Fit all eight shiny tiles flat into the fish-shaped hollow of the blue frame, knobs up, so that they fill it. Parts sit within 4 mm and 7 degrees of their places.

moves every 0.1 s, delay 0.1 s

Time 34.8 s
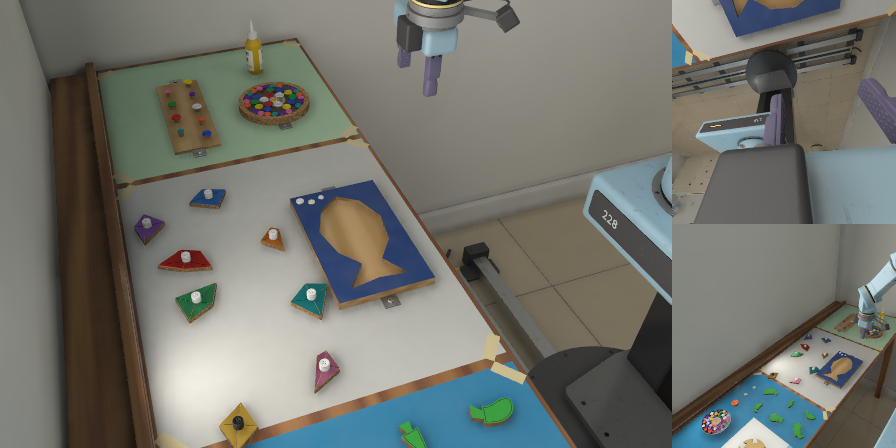C542 R526611439499600500468499595072e585507420

hold
B500496500
B500484500
B500470500
B500457500
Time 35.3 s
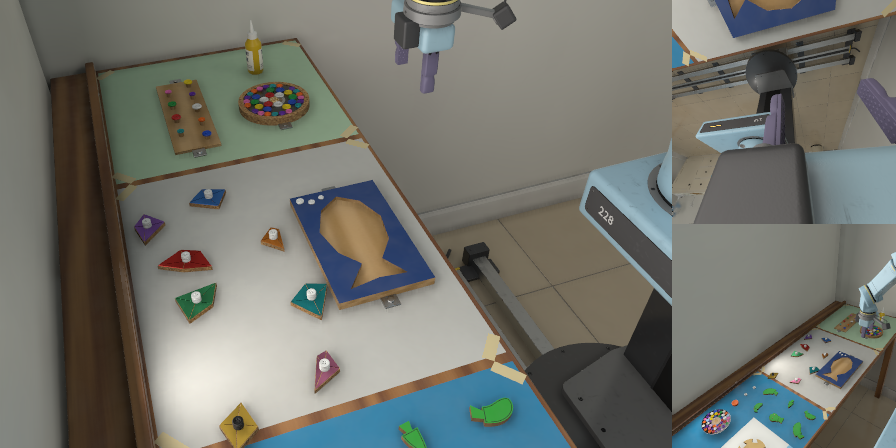C542 R523611448499600501468499595072e583507427

B500449500
B500445500
B500447500
B500454500
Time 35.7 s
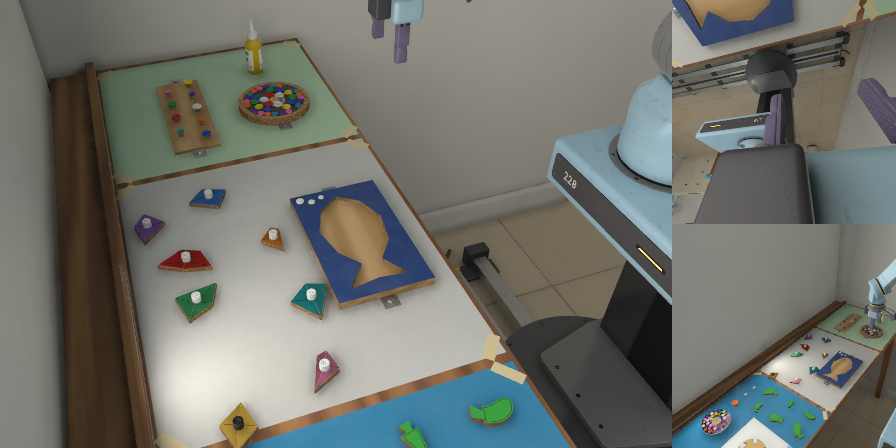C542 R516611470499600500468499595072e575507448

B500464500
B500479500
hold
hold
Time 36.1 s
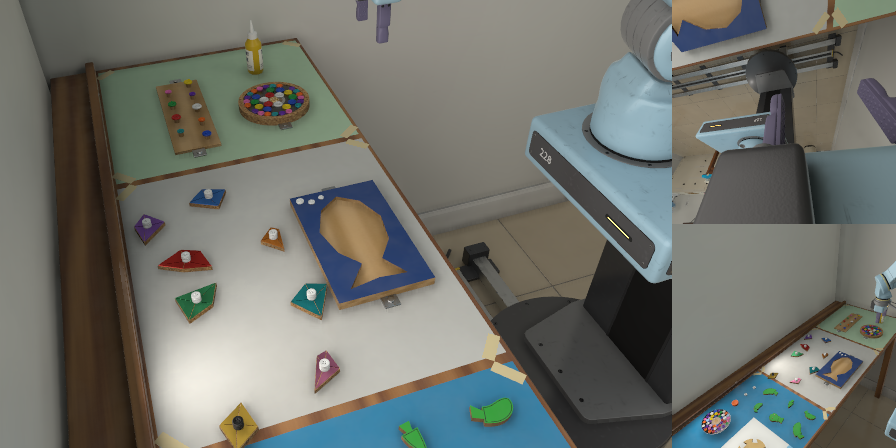C542 R513611478500600500468500595072e572507459

hold
hold
hold
hold
R497501496500500500460
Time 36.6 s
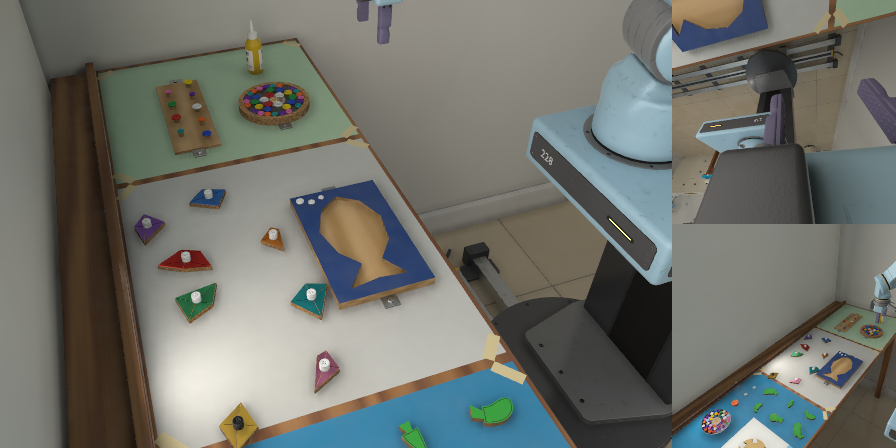C542 R513611477499600500468499595072e572507458

R493502491500500499460
R487506485500500499460
R481510480500500500461
R477516474
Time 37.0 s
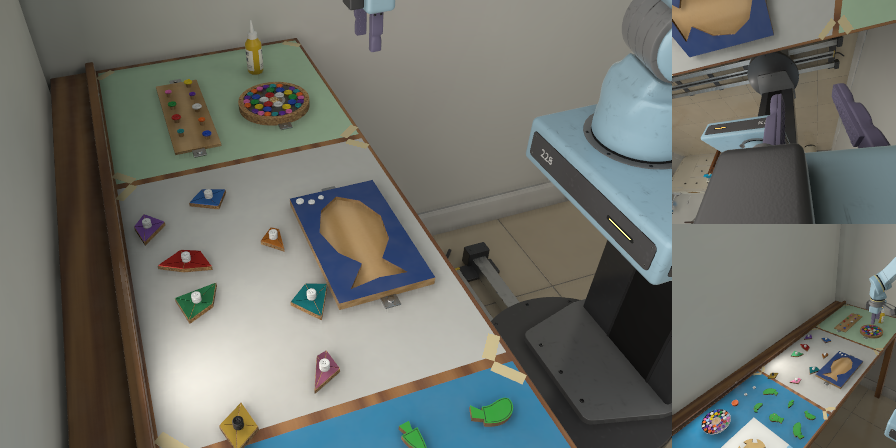C542 R507614470500600500468500595027e567509455

R474521470
R474526470
R474529470
R473531469
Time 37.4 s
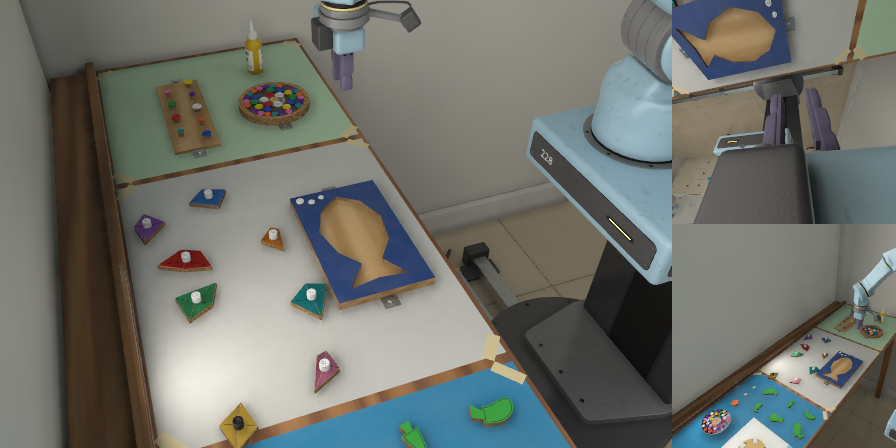C542 R496624458500600501467500595022e554517449

R473533469
R474536470
R474539470
R474541470
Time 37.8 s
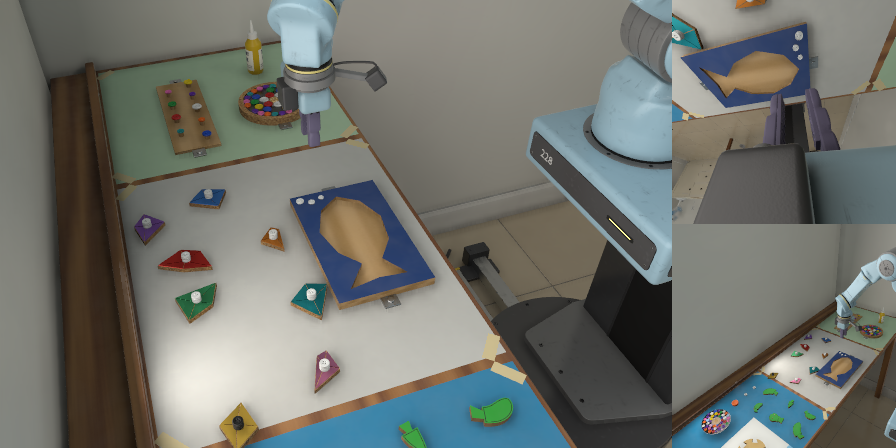C542 R484640444500600501467500595022e540530441

R474542470
R478537474
R482529481
R488520487
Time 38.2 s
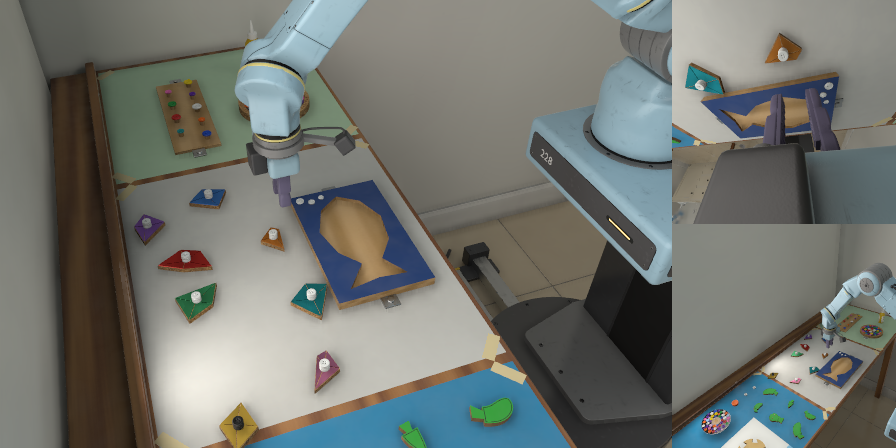C542 R474656433500600501467500594022e530546434

R493514492
R497510496
R499508499
R500505501
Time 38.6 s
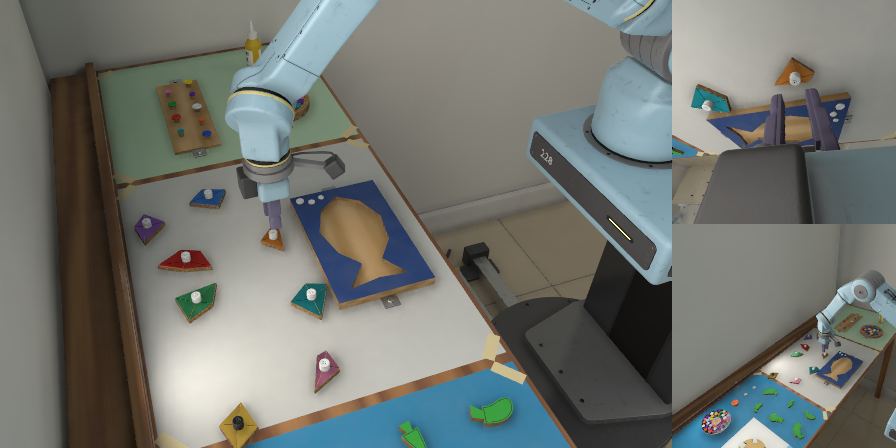C542 R472662431500600501467500594022e527550432

R500502501
hold
hold
hold
R499505502
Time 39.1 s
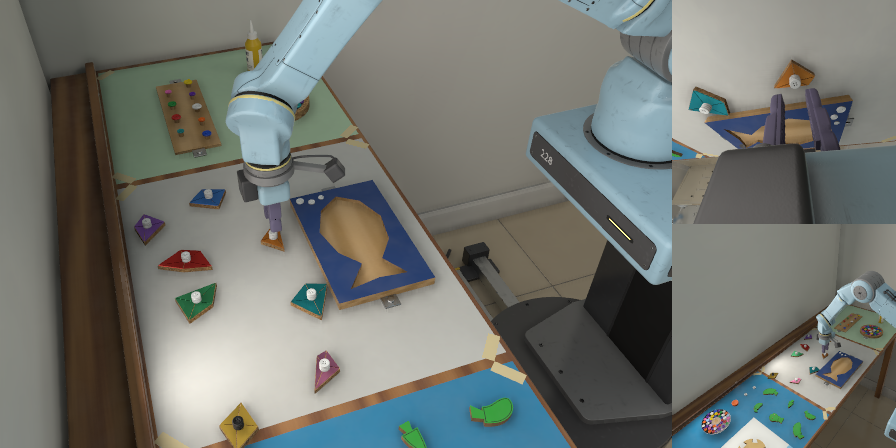C542 R472662431500600500467500595022e527551432

R497510504
R497514503
R499514501
R500510500
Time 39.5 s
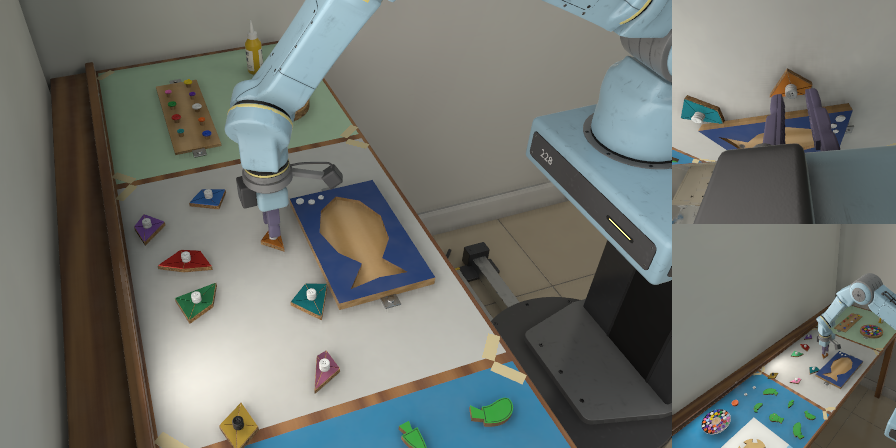C542 R472668432500600500467500594022e525555433

R500506500
hold
hold
hold
R500500500500500500488
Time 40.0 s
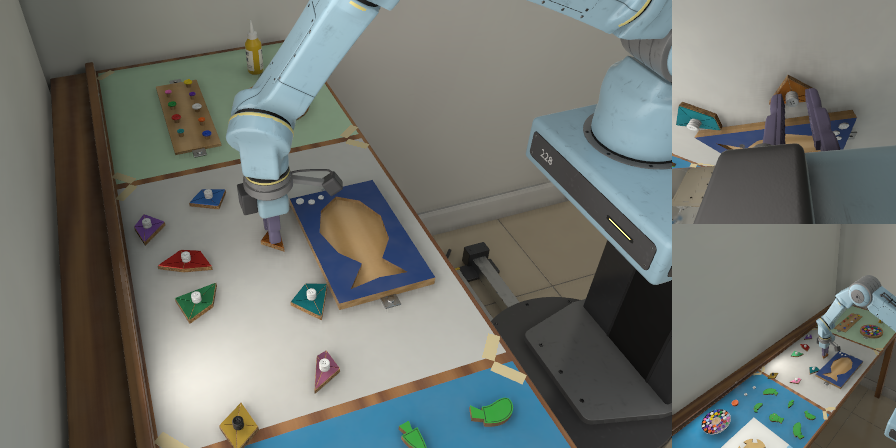C542 R471669432500600500467500594022e524556433

hold
hold
hold
R500496500
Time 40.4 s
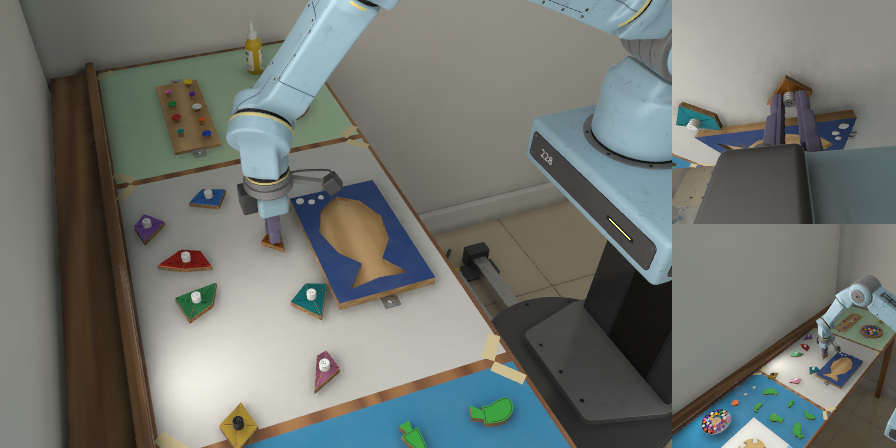C542 R471669432500600500467500594012e524556433

R500490500500500500497
R503484499500498500500
R509482497500496500500
R517482493500493500500
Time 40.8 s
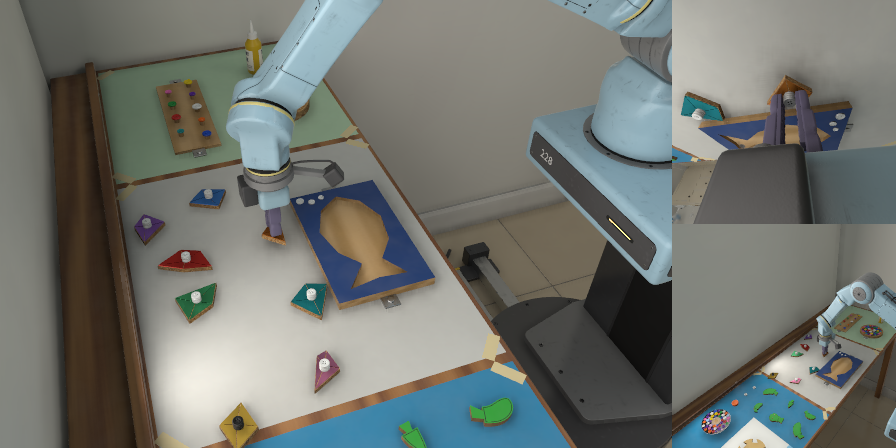C542 R473663432500600500465500594012e527551433

R525486489500489500500
R533491486500485500500
R541496484500482500500
R545499483500480500500
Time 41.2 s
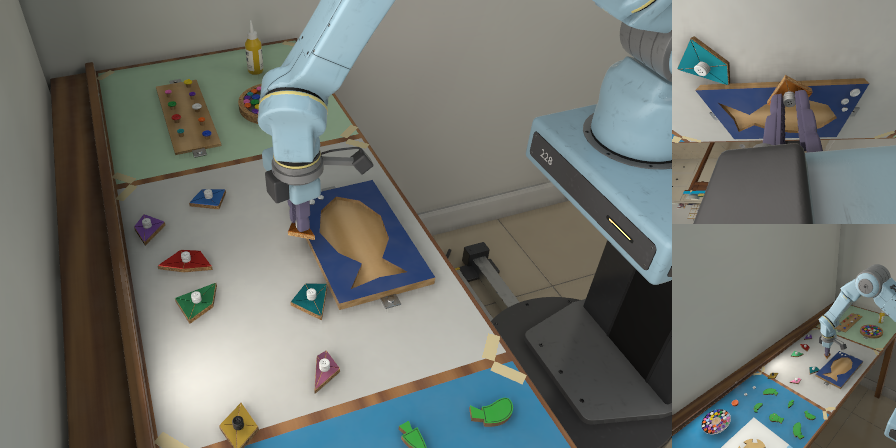C542 R487658426499600500445499584012e534541431

R545500482500480499500
R542499483500482499500
R538499485500483500500
R530501488500486500500
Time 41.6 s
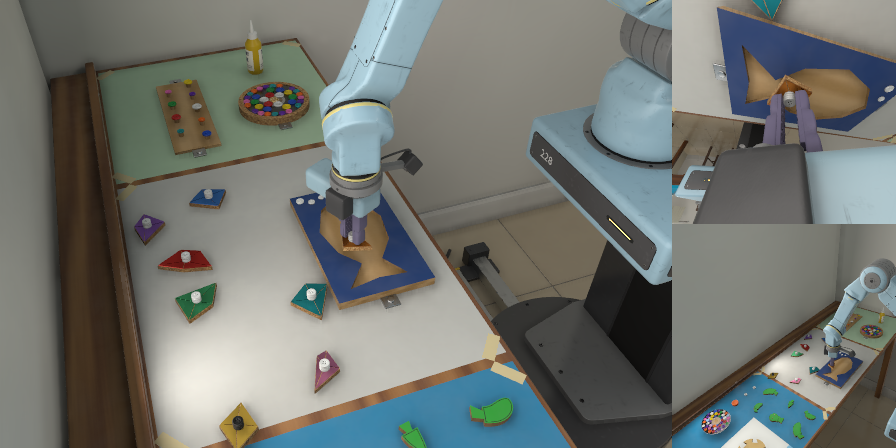C542 R507658418500600500422499563012e540535428

R524502490500489500500
R516504494500493499500
R509506497500497499500
R504508498500499500500
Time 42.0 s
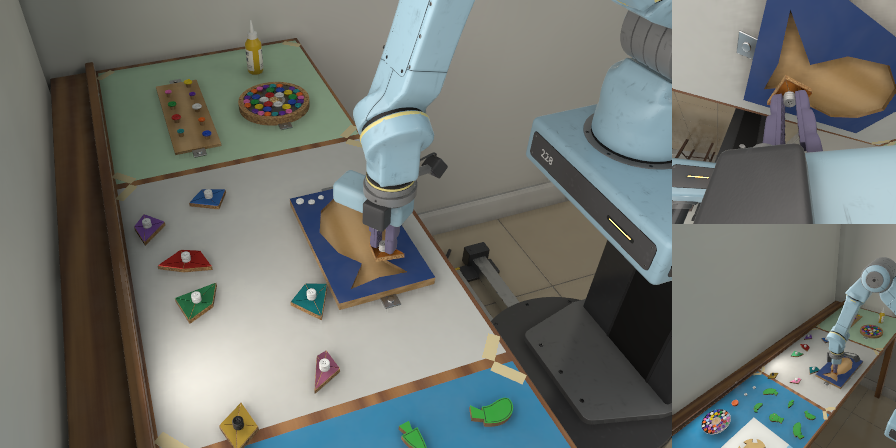C542 R513660415500600500417500556012e542534426

R502508499
R500506500
R499505501
R500503500
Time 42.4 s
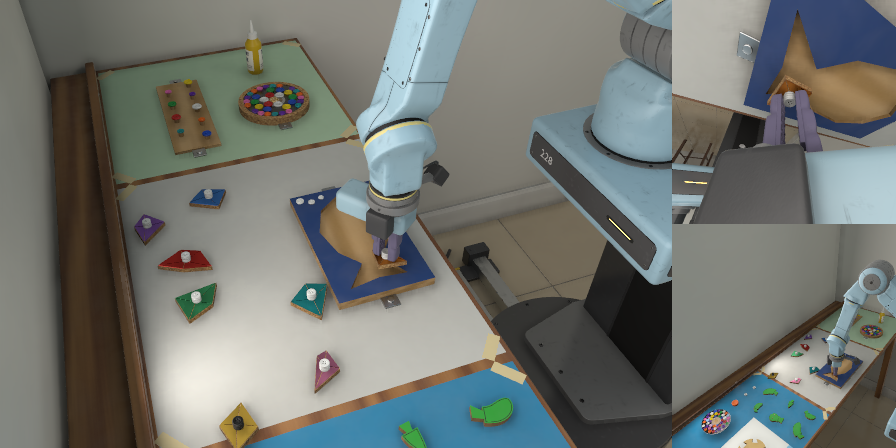C542 R514663415500600500417500556012e541536425

hold
hold
hold
R500501500500499500500
R500503499
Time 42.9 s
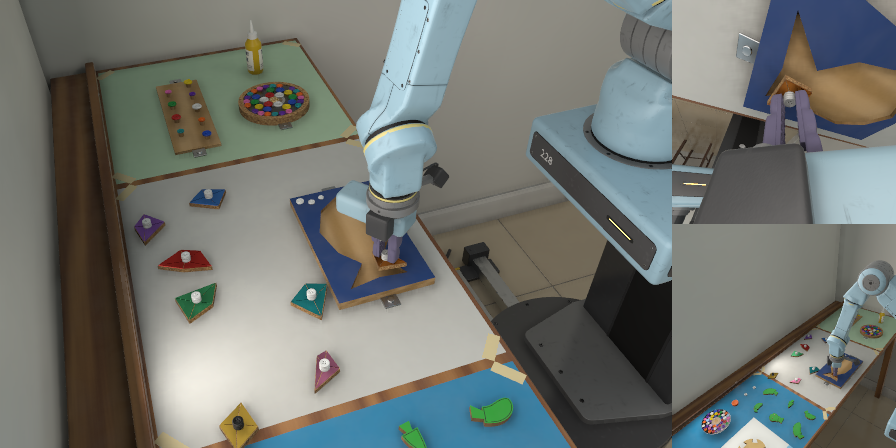C542 R514664415500600500416500555012e540536425

R499505499
R499505499
R501505499
R502504499
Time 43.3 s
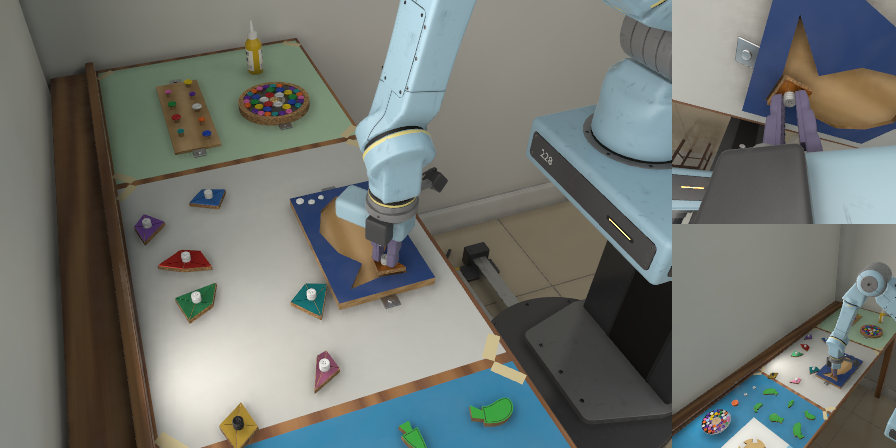C542 R514666414500600500416500555012e539538424

R503504500
R502504500
R501503500
hold
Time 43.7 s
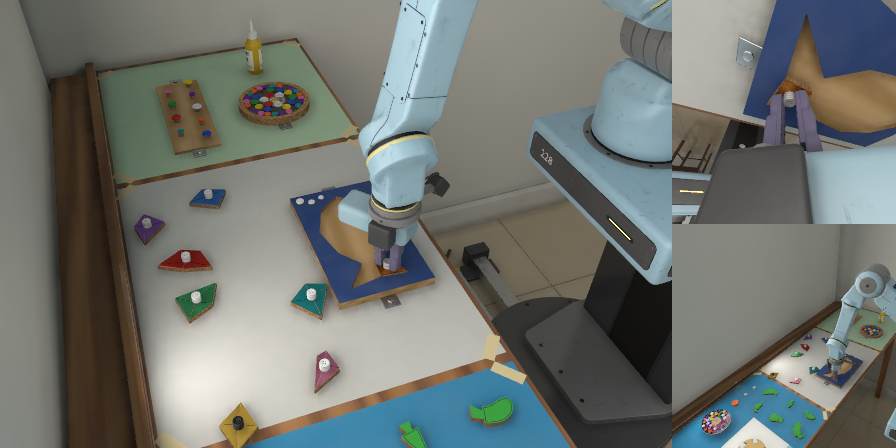C542 R514667414500600500416500555012e539539423

hold
R500501500500500500510
hold
hold
hold
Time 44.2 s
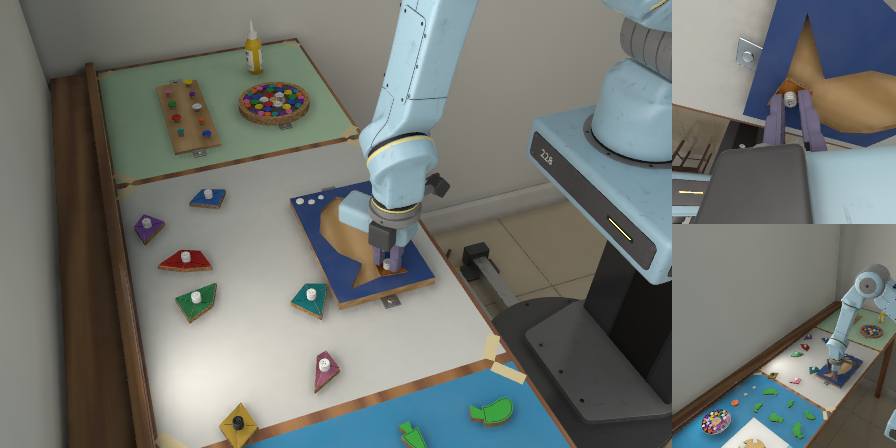C542 R514667414500600500416500555022e538539423

R500498500
R501491500
R500485498500499500500
R497485493500497500500
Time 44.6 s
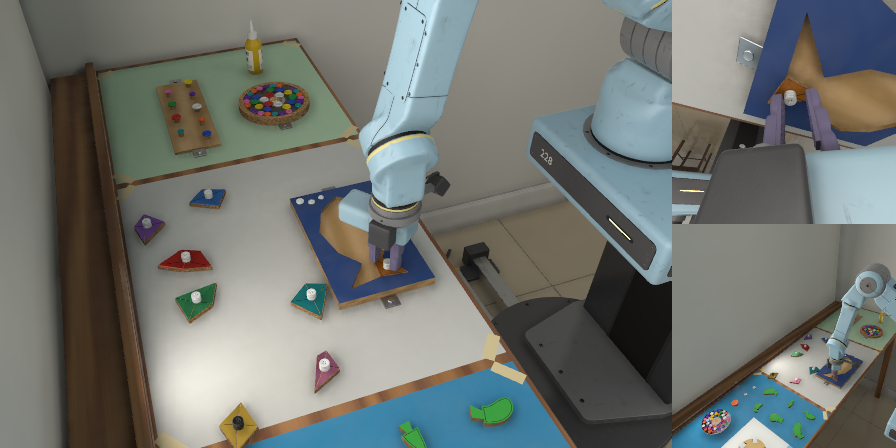C542 R515665414500600500416500555022e540536424

R491488486500494500500
R487491476500491500500
R483494467500487500500e503506484
R478497458500484500500e499512481
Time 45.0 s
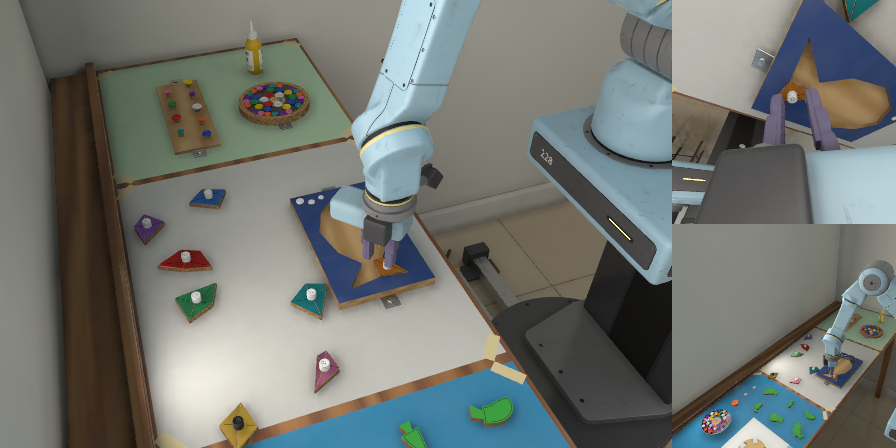C542 R509659404500600500409499543022e543536420

R475500452500482500500e496518480
R475501451499481500500e494521481
R476501453499481500500
R479502459500484500500
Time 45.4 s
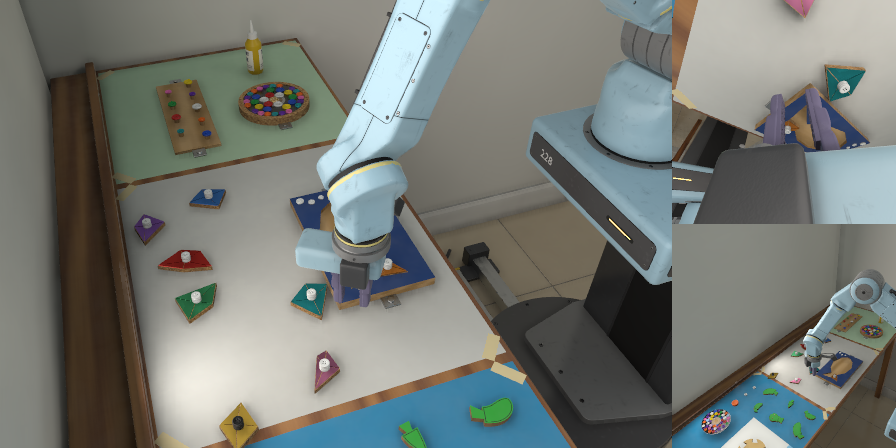C542 R500659386500600500402500519022e540545412

R484504469500488500500
R490507479499492500500
R494508488499495500500
R497507495
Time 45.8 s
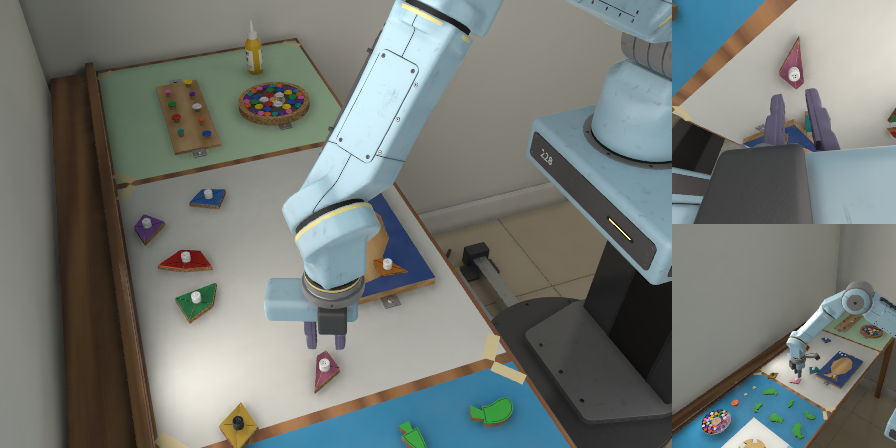C542 R493662374500600500400500502022e538553408

R499505499
hold
hold
R500500500
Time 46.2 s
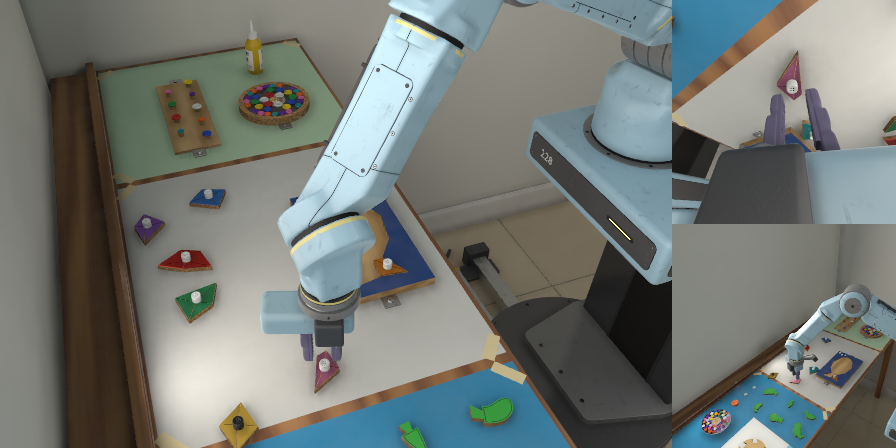C542 R493663373500600500400500501022e537554408

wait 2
R500501500
R500506501
R500511501
R500512501
R500510500
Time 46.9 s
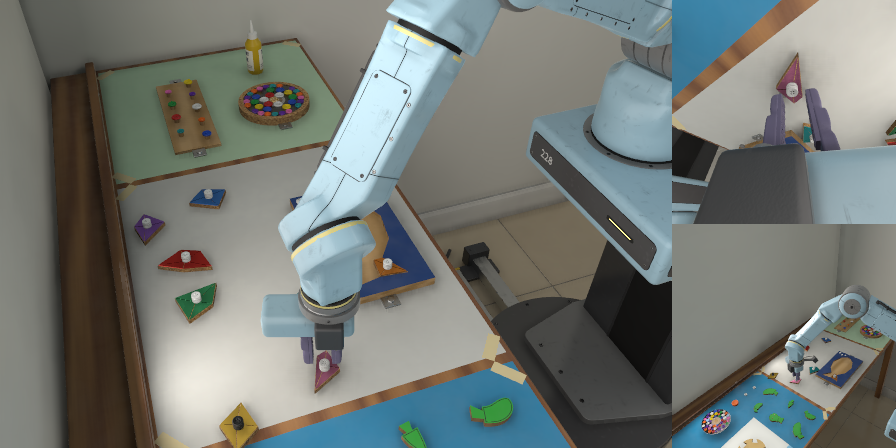C542 R493666373500600500400500501022e536556407

R500506500
hold
hold
R500500500500500500488
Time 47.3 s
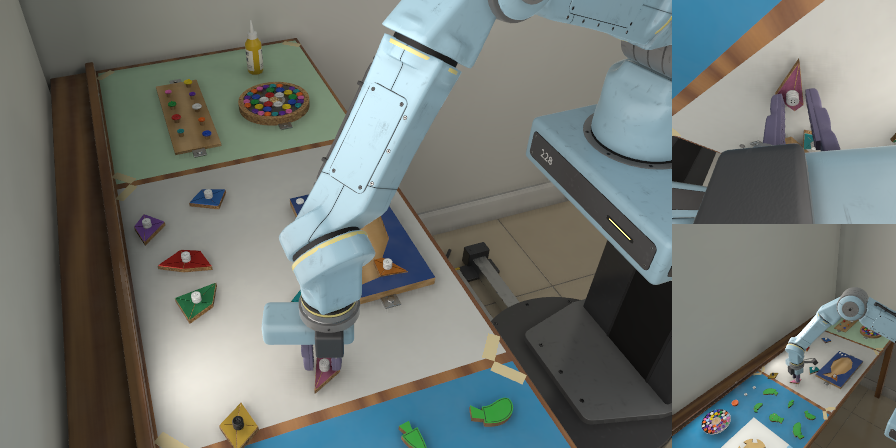C542 R493669373500600500400500501022e536557407

hold
hold
hold
R500499500
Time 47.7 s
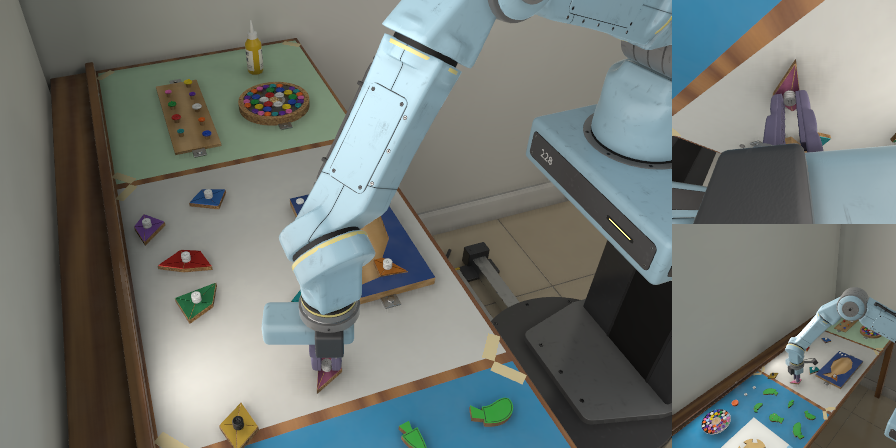C542 R493669373500600500400500501012e536557407

R500493500500500500497
R500487501
R502482507500502500500
R505482515500503500500
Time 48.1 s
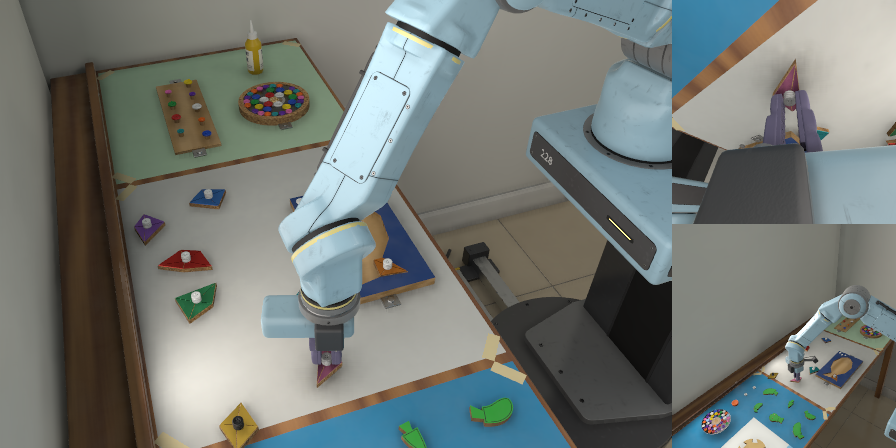C542 R493664374500600500400500503012e537553408

R509485526500505500500
R512489536501508500500
R515493546501510500500
R517498550500511500500
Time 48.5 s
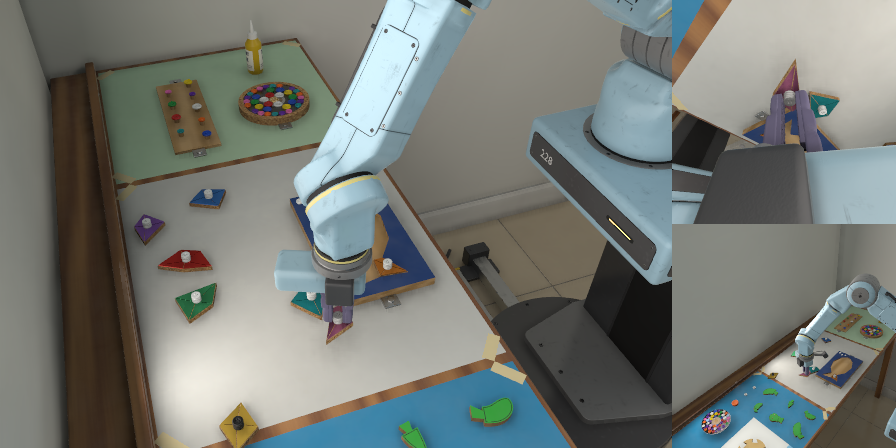C542 R499658392500600500401500516012e539543416

R517500548500511500500
R515500542500509500500
R512501532500507500500
R508503524500505499500
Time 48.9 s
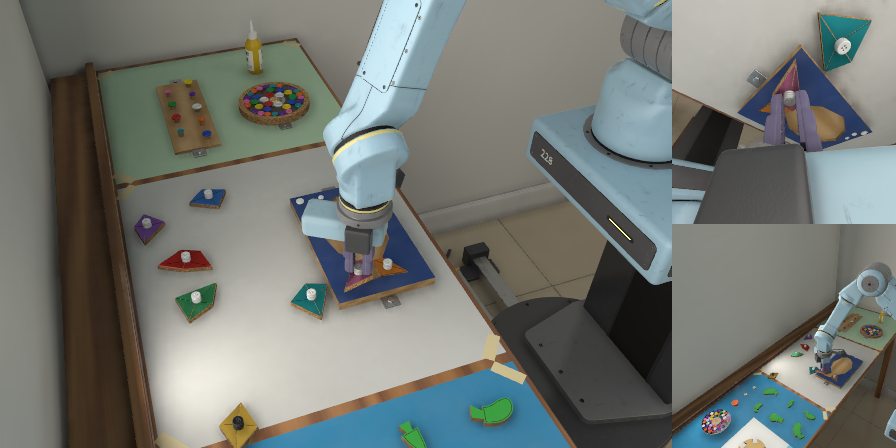C542 R505659408499600500404499527012e540536425

R505506515501503499500
R503509508
R502509503500501500500
R500507501
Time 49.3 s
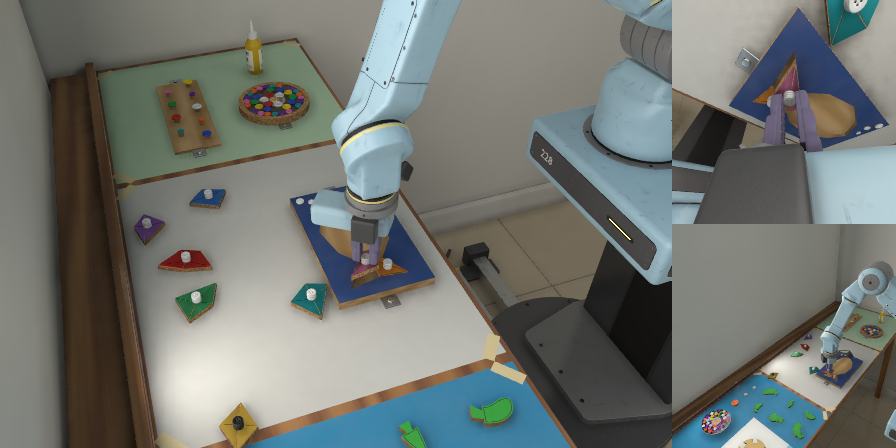C542 R507662412500600500405500531012e538538427

R499505500
R500504499
R500502500
hold
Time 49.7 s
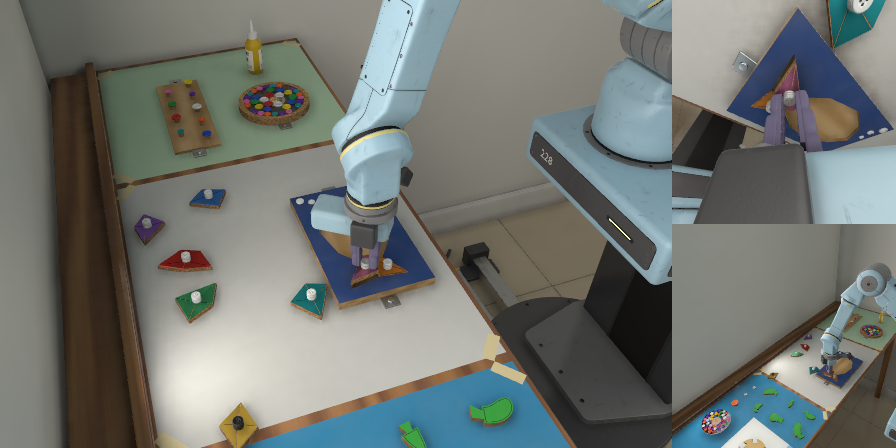C542 R507664412500600500405500531012e537539426

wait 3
R501502500
R501503500
R501504500
R500504500
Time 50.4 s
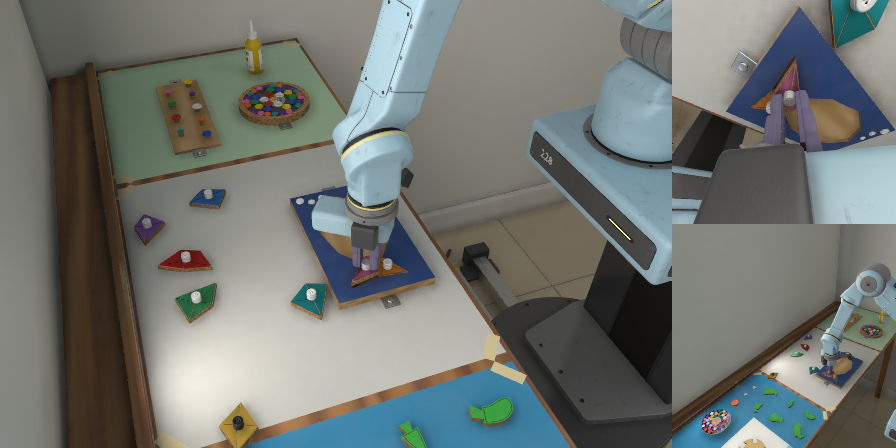C542 R507665412500600500405500531012e537540426

R499504499
R499504498
R500504499
R500503500
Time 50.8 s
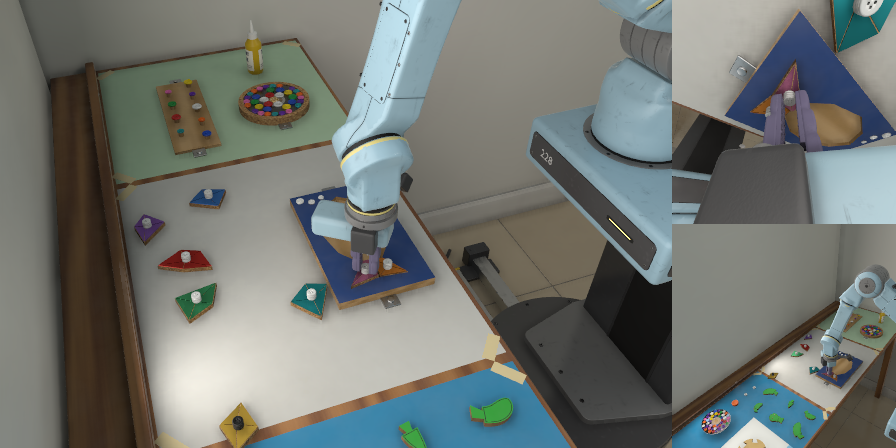C542 R507666412500600500405500531012e536541425

hold
R500501500
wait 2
R500501500500500500510
hold
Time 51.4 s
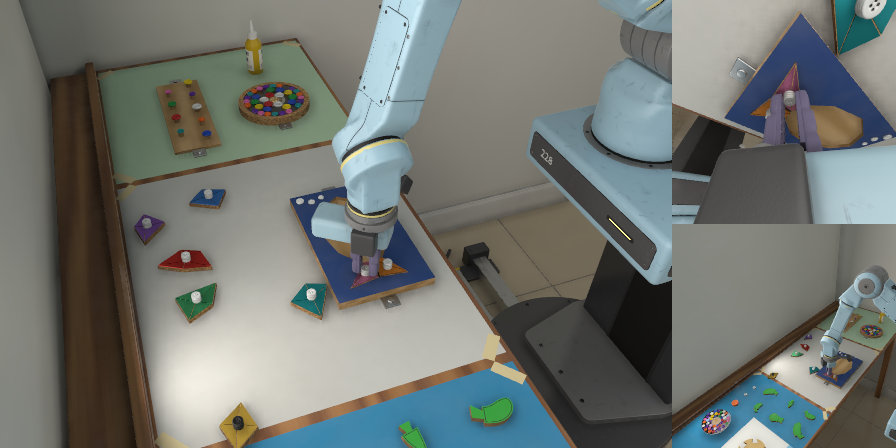C542 R507667412500600500405500531014e536541425

hold
hold
R500497500
R501490500
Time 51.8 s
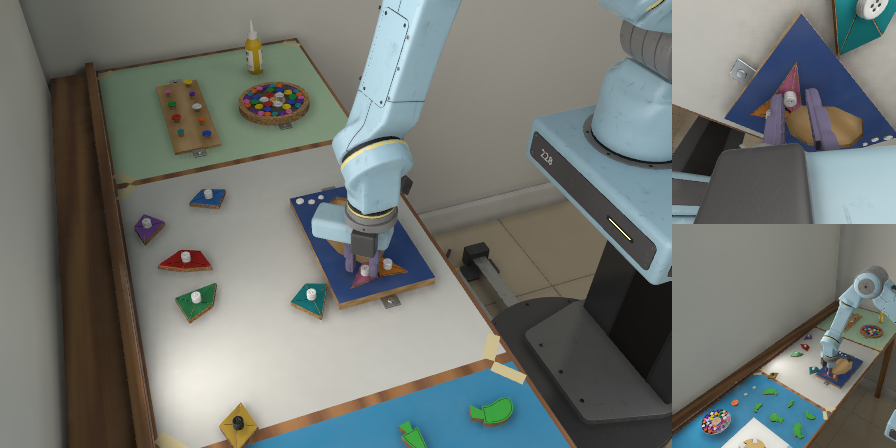C542 R507667412500600500405500531022e536541425

R499485500
R491486501500498500500
R481489503500496500500
R472492505500494500500
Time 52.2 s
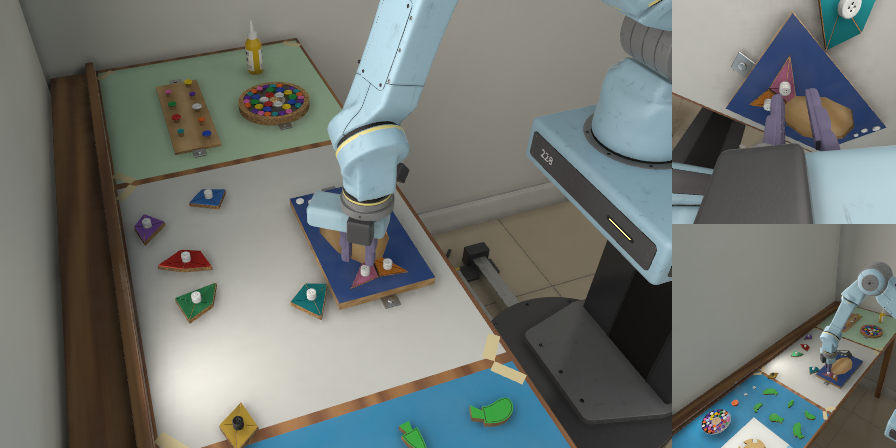C542 R503661412500600500404500528022e537538428

R464494505500493500500
R456498506500491500500
R450500508500490500500
R449501509499490500500
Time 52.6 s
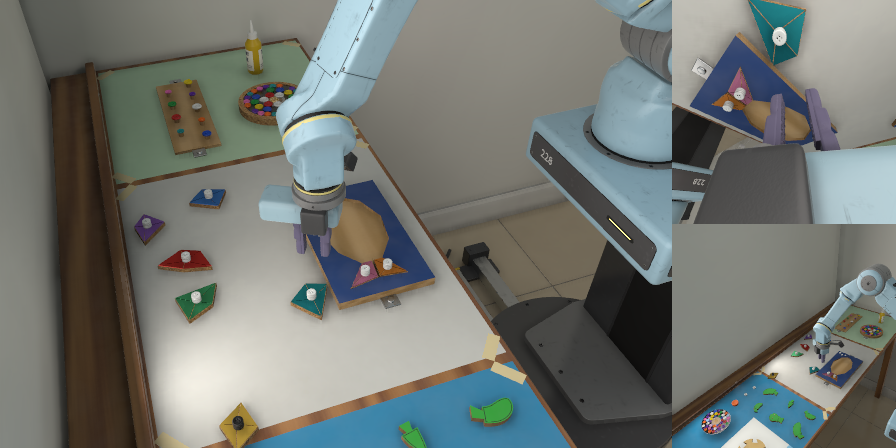C542 R481659416500600500401500513022e530545434

R449501508499489500500
R449500508500489501500
R451500507500490501500
R452500507499490500500
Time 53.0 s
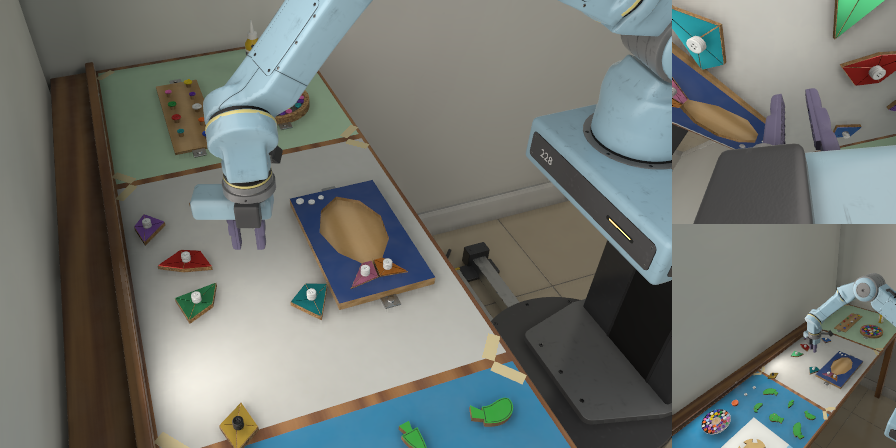C542 R459659419500600500400500497022e522558440

R453501508499491500500
R459503507500492501500
R469504504500494501500
R480507502500496501500
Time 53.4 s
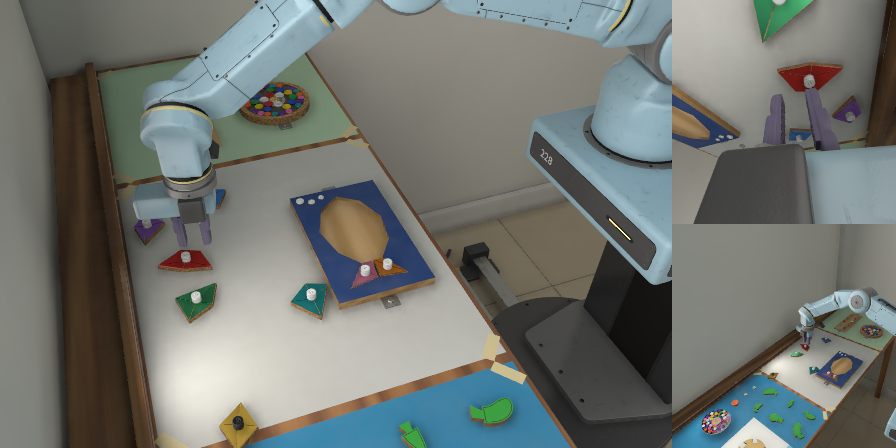C542 R444660422500600500401500486022e515575442

R488509502500497501500
R495507501
R498504500500500500500
hold
